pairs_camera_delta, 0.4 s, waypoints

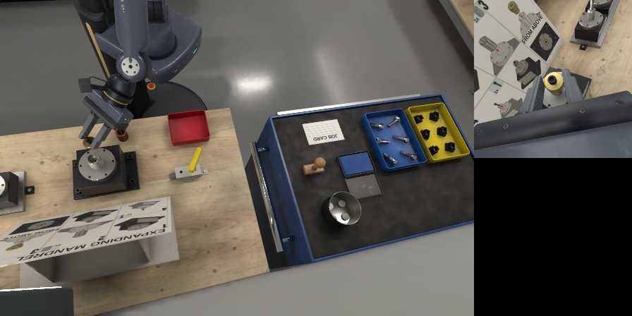R -374 -47 756, -60 77 24, -76 -64 15, 31. Base. Camera 936, 14 -37 -92

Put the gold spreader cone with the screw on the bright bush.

position x=-7 y=+26 z=+2 rotation rx=-0.1 ry=+0.2 rz=+1.4 grip=-31 | base forward=+0 left=+0 turn_left=+0.0
